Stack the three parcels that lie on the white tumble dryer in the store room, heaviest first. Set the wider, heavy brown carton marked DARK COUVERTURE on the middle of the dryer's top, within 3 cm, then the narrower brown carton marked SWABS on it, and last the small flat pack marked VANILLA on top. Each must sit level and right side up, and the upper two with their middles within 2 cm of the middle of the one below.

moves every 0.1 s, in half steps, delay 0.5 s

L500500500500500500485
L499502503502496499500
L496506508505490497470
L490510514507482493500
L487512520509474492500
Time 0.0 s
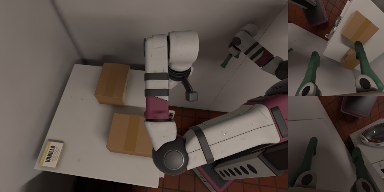C563 R621706407500600500419500441100e647652353 L520627315500600500420500441100e512596262

L484516523511470491500
L479518523511466491500
L476520525512462489500
L471522529514460488500
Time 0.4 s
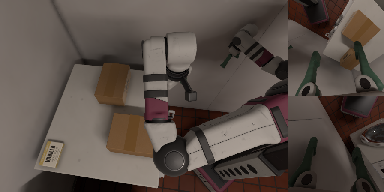C563 R621706407500600500419500441100e647652353 L519628317503600503425505435089e513597261

L467522529514456488500
L464524533514452486500
L462526537514450486500
L462526537513448484500
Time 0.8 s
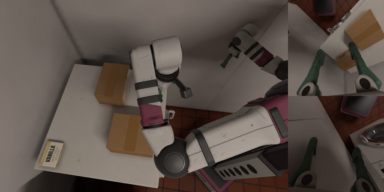C563 R621706407500600500420500441100e647652353 L514632322509599513445516418070e514599260

L461526535513448484500
L461526535513450484500
L459526537515450483500
L459524539515448483500
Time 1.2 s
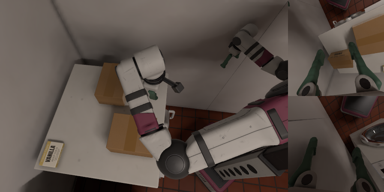C563 R621706407500600500420500441100e647652353 L506638329512595527480529406070e515604261

L458524538513448484500
L459526537513450484500
L458526538515450483500
L457524536515448483500
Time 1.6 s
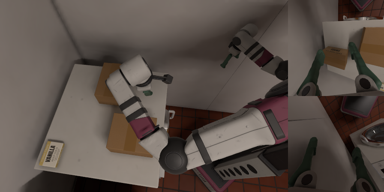C563 R621706407500600500419500441100e647652353 L497644337512590542522538410070e516610264

L456524534513448484500
L456526534515450483500
L456526534515450483500
L456524534515448483500
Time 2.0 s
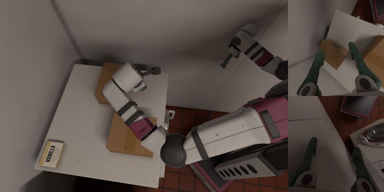C563 R621706407500600500420500441100e647652353 L488650346506584554559541430070e518616268

L457524533515448483500
L456524532515450483500
L455526530515450483500
L457526529517450482500
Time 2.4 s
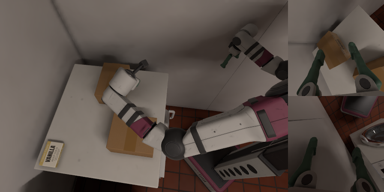C563 R621706407500600500420500441100e647652353 L478656353494578562586536463070e519620274

L457524529517450482500
L457524529515450483500
L462526525514452486500
L469528523513458487500
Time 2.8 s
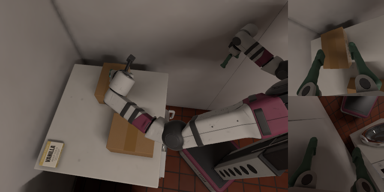C563 R621706407500600500420500441100e647652353 L468662360480573566597524503070e520624281

L478532517509470489500
L486538512504482492500
L494536506499490496500
L499528503497496499500
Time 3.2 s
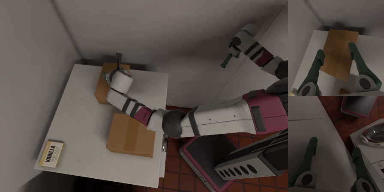C563 R621706407500600500420500441100e647652353 L459668366466569564591507541070e521625290

L500516500
L500506500
hold
hold
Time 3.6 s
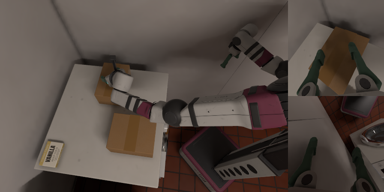C563 R621706407500600500419500441100e647652353 L456676368461569561583499555070e522625298

L500502500
L500512500507502503500
L499518503512504507500
L500514500
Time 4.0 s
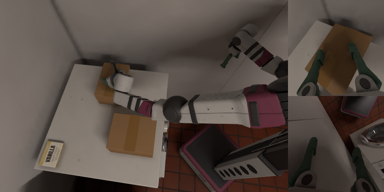C563 R621706407500600500420500441100e647652353 L455679368460569560583500555070e523625300

L500506500
L500508500
L500512500500500500500
hold
L501514502
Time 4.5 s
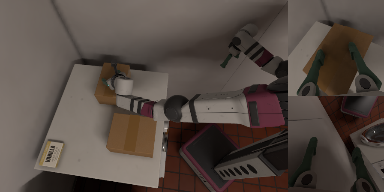C563 R621706407500600500420500441100e647652353 L455681369459565564584500554070e524626301

L507516503
L516516506
L528516510497504499500
L538518513496506498500
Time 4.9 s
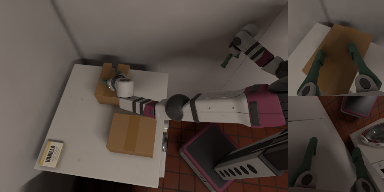C563 R621706407500600500420500441100e647652353 L455681368459564565584500554070e524626302

L540518514498506497500
L542518513498506497500
L545520513496506498500
L548520514496508498500
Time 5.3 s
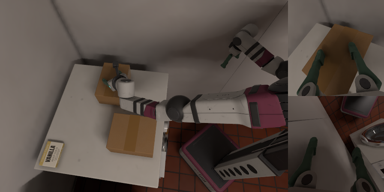C563 R621706407500600500420500441100e647652353 L457681369458563565584500554069e526628300

L553520515496508498500
L557520517496508498500
L558520519496510498500
L558520519496510498500
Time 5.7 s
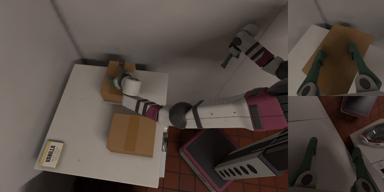C563 R621706407500600500419500441100e647652353 L464681372460563567586500551069e528631297

L559520516496508498500
L559522516496508498500
L557522517496508498500
L557522517496508498500
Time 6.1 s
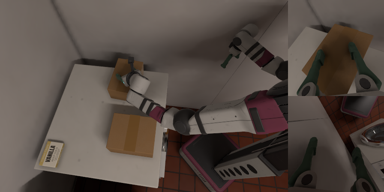C563 R621706407500600500419500441100e647652353 L476681376464563569589500546069e533637293

L557520517495508496500
L554520517495508496500
L545520513496508498500
L533520510
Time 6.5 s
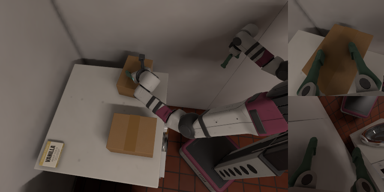C563 R621706407500600500419500441100e647652353 L488681380468563571591500541069e538641291

L518520505
L507520500
hold
hold
